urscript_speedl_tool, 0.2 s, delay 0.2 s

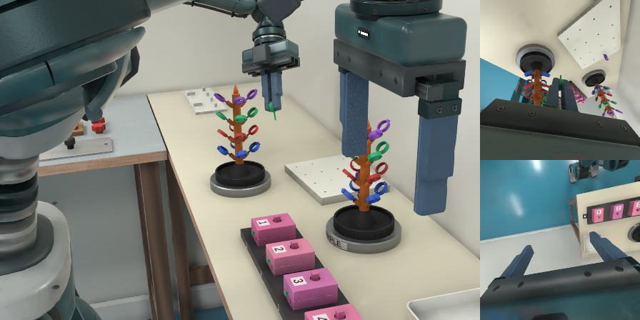R 108 191 452, 0 100 0, -28 0 96, 110. L 49 364 1203, 0 86 -52, 84 -28 -46, 7. Base. Camera 515, -2 37 93, 100 5 0

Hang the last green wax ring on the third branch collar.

speedl(in_tool([0.000, 0.000, 0.000, 0.00, 0.00, 0.00]), a=5) # right
rq_move(0) # right
speedl(in_tool([-0.049, -0.053, -0.044, -0.13, -0.20, 0.67]), a=5) # left
rq_move(255) # left
set_base([0.000, 0.000, 0.00])
